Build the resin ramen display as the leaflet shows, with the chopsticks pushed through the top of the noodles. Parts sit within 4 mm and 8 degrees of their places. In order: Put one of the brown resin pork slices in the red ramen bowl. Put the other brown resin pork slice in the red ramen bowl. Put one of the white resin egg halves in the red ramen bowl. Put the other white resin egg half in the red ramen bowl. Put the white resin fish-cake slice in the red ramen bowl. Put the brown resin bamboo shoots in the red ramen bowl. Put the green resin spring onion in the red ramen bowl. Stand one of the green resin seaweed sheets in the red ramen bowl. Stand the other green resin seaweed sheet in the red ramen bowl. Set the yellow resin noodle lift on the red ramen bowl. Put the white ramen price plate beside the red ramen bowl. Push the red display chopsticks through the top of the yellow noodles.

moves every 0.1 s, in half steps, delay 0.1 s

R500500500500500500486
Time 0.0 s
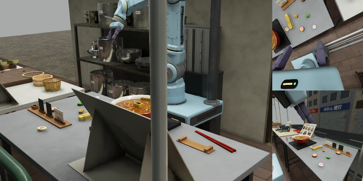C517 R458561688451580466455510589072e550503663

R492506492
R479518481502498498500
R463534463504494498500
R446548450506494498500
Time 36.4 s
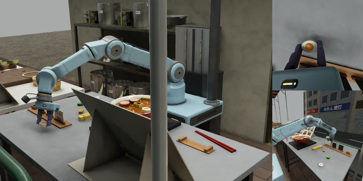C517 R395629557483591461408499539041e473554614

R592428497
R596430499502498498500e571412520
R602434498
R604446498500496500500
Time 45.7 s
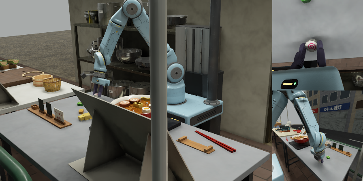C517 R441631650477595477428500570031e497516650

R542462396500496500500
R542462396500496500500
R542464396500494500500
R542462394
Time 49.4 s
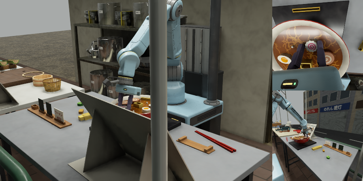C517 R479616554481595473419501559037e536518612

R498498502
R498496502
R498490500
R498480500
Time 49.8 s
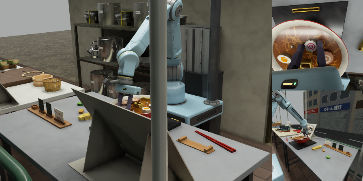C517 R479615555481595473419501559037e536518612

R498468504
R490460512500496500500
R463466535502488500500
R436476562502482500500
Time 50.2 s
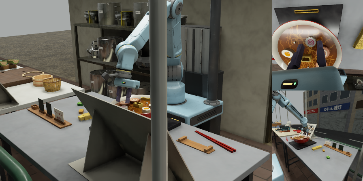C517 R475607558482595473417500555037e535515617

R421492579500478500500
R417508583500476500500
R419526581502474500500
R419536581500474500500
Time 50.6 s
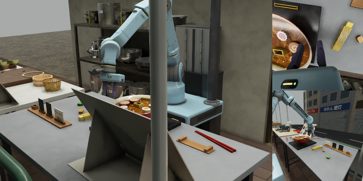C517 R458609576487595471408500539037e521514625

R419542581500476498500
R419542581500476500500
R421542581500476500500
R421542581500476500500
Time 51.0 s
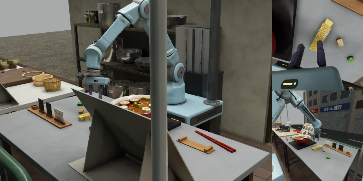C517 R440618594493595469402500522037e503519629

R425540575500476500500
R436534564498480500500
R454524550500486502500
R469516531500490502500
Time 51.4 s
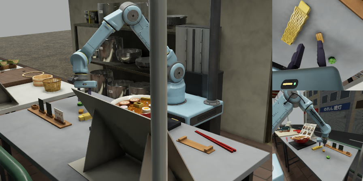C517 R426625608498595467400500507037e489525634

R486508514
hold
hold
hold
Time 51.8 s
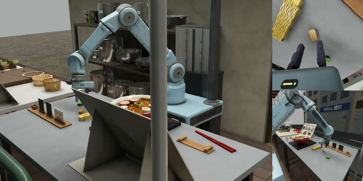C517 R424626610498594467400500505037e487526635

R500514496500498500494
R500530490500496500500
R500544486500494500500
R501546484500494500500
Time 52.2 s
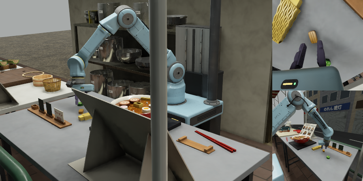C517 R424632608499594467400500502031e484529634

R502538488
R500528490
R500514496
hold
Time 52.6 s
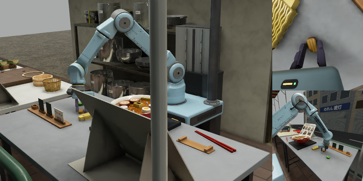C517 R424638606500595467400500500031e481532632

hold
R500500500
R500500500500500500482
R502500500
R504500500
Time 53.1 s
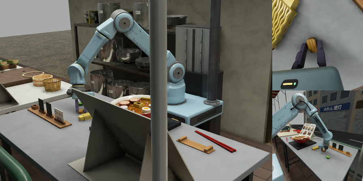C517 R424638606500595467400500500022e481532632

hold
R502500500
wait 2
R500498500
R502494500
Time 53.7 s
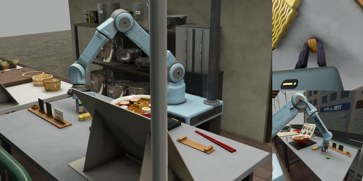C517 R425638606500595467400500500022e481532632

R506478498500498500500
R516462491500496500500
R543446478500488500500
R569438466502482500500
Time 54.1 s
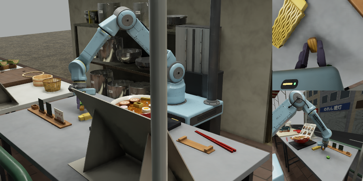C517 R429631604501594467400499496022e487527633

R585432459502476500500
R592430455502474500500
R594428455502474500500
R596428453502474498500
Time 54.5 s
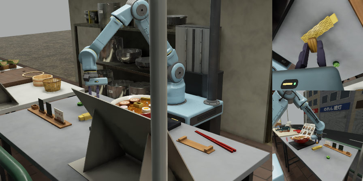C517 R449615594506595469403499477022e505516634

R598440453502474498500
R604454448500472500500
R612472444500470500500
R614492446500468498500
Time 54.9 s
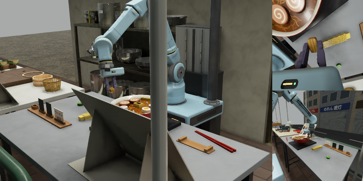C517 R472605583512595472410499457022e519510637

R614508444500468498500
R612516446498470498500
R606520450498472498500
R594518455498474498500
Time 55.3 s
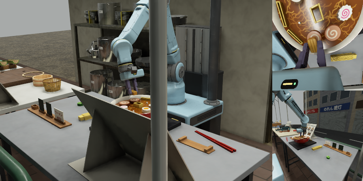C517 R497608571520595475422500438022e525509635

R565520468498482498500
R535520483500490500500
R514512494500496500500
hold
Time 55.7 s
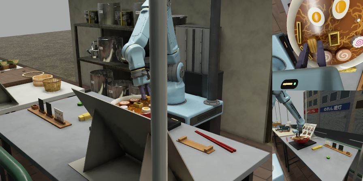C517 R506611567522595476428500431022e526510632

hold
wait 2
R498504500
R496508500500498498500
R496510502
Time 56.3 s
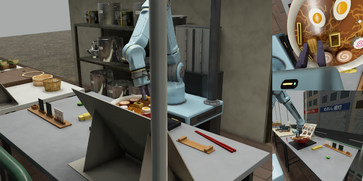C517 R506612567523594476428500430022e526510631

R498510502
R500510500
R500512500
R500512500
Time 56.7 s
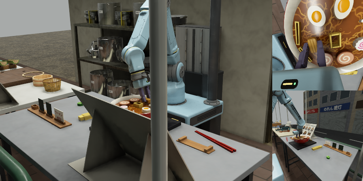C517 R506614567523594476429500430022e525511630

R498510500
R498506500
hold
hold
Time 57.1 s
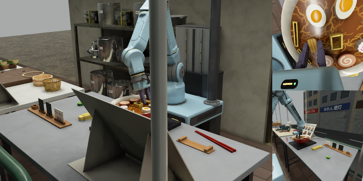C517 R506616567524594476429500430022e524511629

R500500500500500500510
R500500500500500500506
hold
R498500498
hold
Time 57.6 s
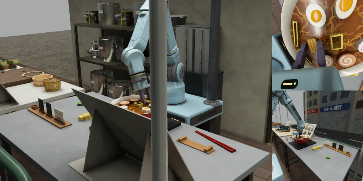C517 R506616567524594476429500430028e524512629

R498498498
R500490500
R498480500
R496468504500502500500
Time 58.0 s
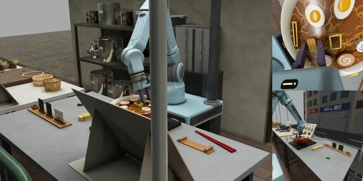C517 R505614567524594476429500430028e525511630

R488460510502510500500
R459466535506530502500
R430480560512550504500
R413490579512562504500
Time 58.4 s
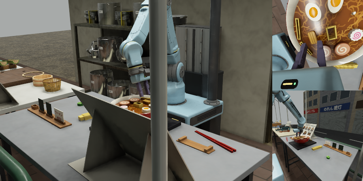C517 R499607572519595476418502442028e527508637

R409496583510566504500
R407506583506566504500
R405516583502568504500
R409526581498568504500
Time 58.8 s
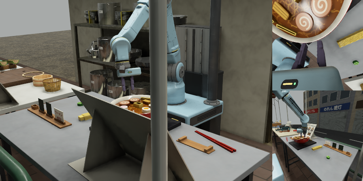C517 R479607590505597476401502489028e526507642

R407532581496568506500
R407532581496570506500
R409532583494570506500
R411532581494570506500e454512498
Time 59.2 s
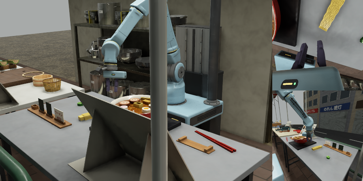C517 R459614608488596475409499541028e518509641

R411530581494570506500
R409532581494570508500
R411532581496568508500
R419528575496560506500
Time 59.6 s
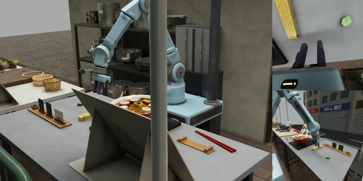C517 R439621626472594482443499582028e506514639

R426524567496552506500
R442520552496540504500
R465514531498524502500
R483506515500512502500
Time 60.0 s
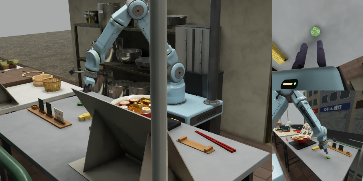C517 R425626640464593491476500597028e497519637

hold
hold
hold
hold
R500502498500500500513
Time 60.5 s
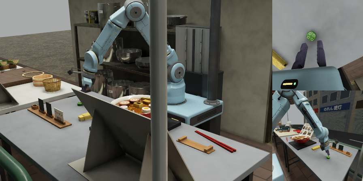C517 R423626641463593492479500598028e496519636

R498506498498498500500
R494510498498490500500
R492512498500482500500
R490520496500472500500
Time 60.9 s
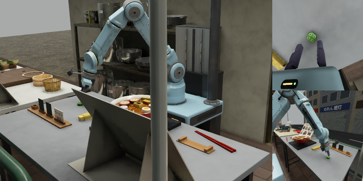C517 R422628640464593489472500596041e494520639

R488528494500462500500
R486530494500462500500
R486532492500466500500
R488530494500480500500
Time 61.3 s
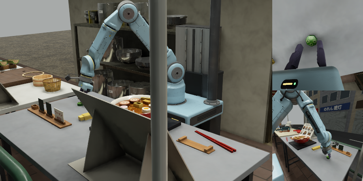C517 R419635639468593480447500585041e485524647

R492524494498492500500
R498514496
R498504500500500500500
R500500500
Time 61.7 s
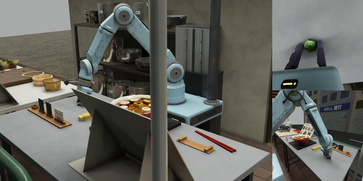C517 R418638638469593479444500583041e482526648

hold
R500500500500500500482
R500500498
R502500496
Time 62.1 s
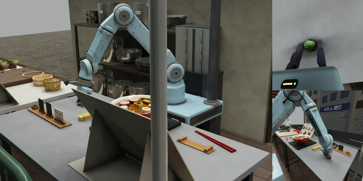C517 R418638638469593479444500583032e482526648

hold
R502500498
R500500498
hold
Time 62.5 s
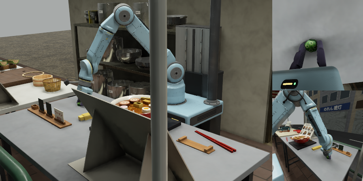C517 R418638637469593479444500583031e482526648

R500498500
R502494500
R504480496
R512468486500498500500
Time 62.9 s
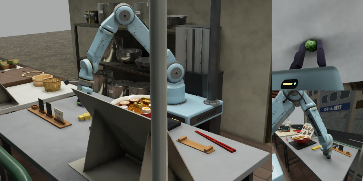C517 R419636637469593479444500583031e484525647

R531462459500496500500
R550462434500492500500
R563462418500490500500
R569460412500490500500
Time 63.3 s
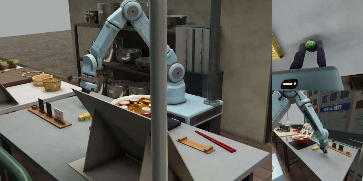C517 R428628624470593477439500580031e496518641

R571456405502490500500
R571456405502490500500
R571458407500490498500e573480475
R569460412500492498500e567484484
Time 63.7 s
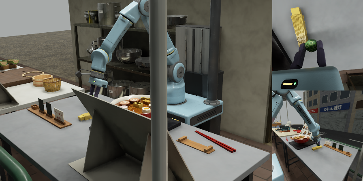C517 R444618604472593475433500575031e513513633

R567458410500490500500e567486482
R571456405500490500500
R571458407500490500500
R573460407500490500500
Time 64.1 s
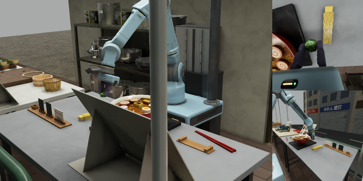C517 R459609584474593473428500570031e527511629

R571470407500490500500
R573480403500490500500
R573498403500490500500
R573512407498490500500
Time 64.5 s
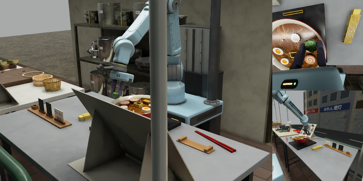C517 R475605563476593472423500564031e537512623

R567520412498488500500e538524449
R559524424500490500500e542528444
R540524449500494500500e529524459
R521522473e511514476
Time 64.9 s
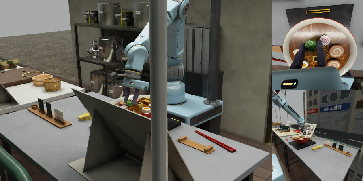C517 R488610547478593470419500559031e545518612

R508514490498498500500e502506490
hold
hold
hold
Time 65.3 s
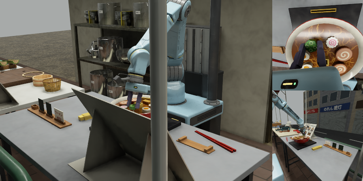C517 R489612546478593469419500558031e546518611

hold
R500504500500502500500
R500508500
R500512498500502500500
R500512500
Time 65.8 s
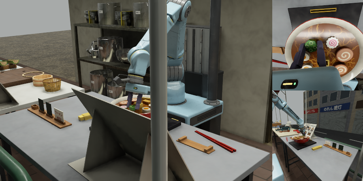C517 R489613546478593470419500559031e546519610

R500510500
R500510500
R500510500
R500512500
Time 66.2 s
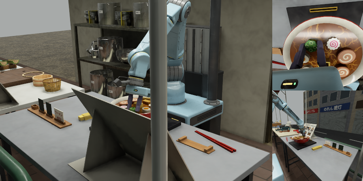C517 R489615546478593470420500559031e545520609

hold
hold
R500502500500500500510
R500500500500500500506
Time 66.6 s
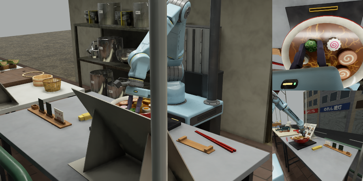C517 R489616546478593469420500559032e545520609

hold
R498498500
hold
R498498502
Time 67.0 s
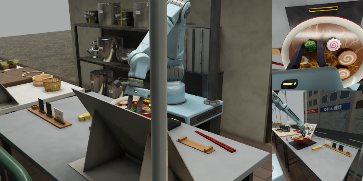C517 R489616546478593469420500559038e545520609

R500490502
R498480500
R498470500
R490462504500496500500
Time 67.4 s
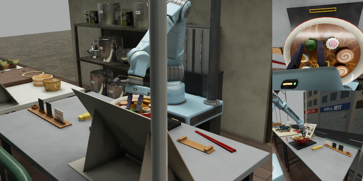C517 R488612546478593469420500559038e546519610

R460464513504482500500
R429472525506470498500
R411482531506462496500
R409488535504458498500
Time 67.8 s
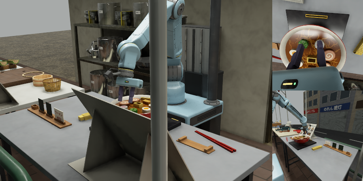C517 R476605550485594469409500542038e534517615

R405500535504458498500
R405512535504456496500
R409522533502458498500
R421530529500464498500
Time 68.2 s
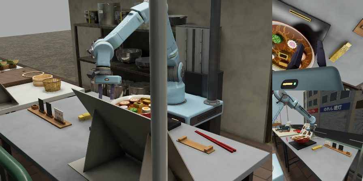C517 R455607558497595468401501511037e515520616

R439530524500470498500
R457526516500480498500
R478514509500490500500
hold
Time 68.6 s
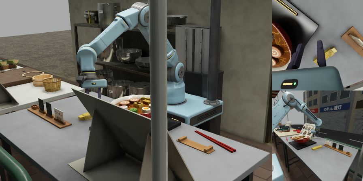C517 R445613562503595468400502495037e504525616

hold
R500500500500500500500
B500496500
B500484500
B500469500
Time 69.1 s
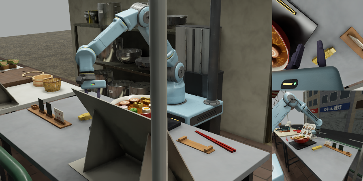C517 R445613562503595468400501495038e502525617

B500456500
B500449500
B500445500
B500448500
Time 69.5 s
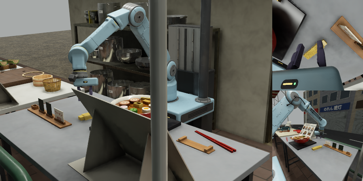C517 R431613577503595468400502495038e488525633

B500454501
B500465500
B500478500
hold
